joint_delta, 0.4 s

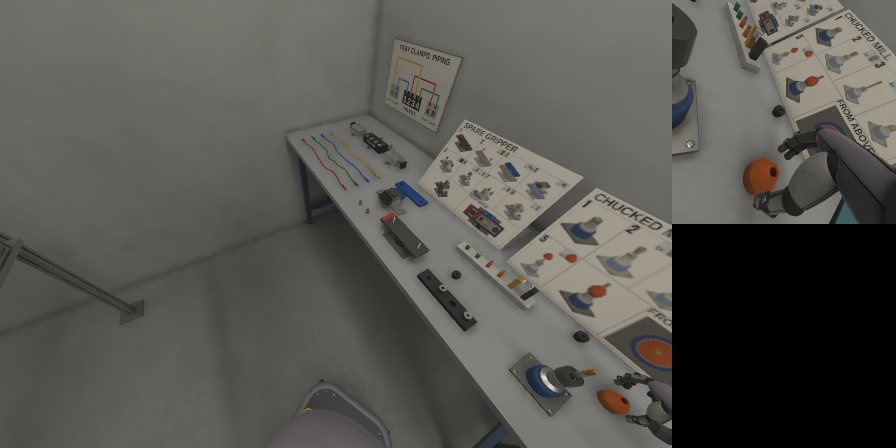R joints 131 77 12 81 -56 -19 -24, 475 -474 45, -1 0 -100, 100 3 -1, 55, tips 12 6 104, 20 73 106, 5 73 105, -9 34 55. Torso joints 786. Base. Camera 116 39 656, 56 35 -75, 53 -85 0

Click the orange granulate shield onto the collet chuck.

R356494600471575541424501t500500500i500500500m500500500r500500500 B500500500
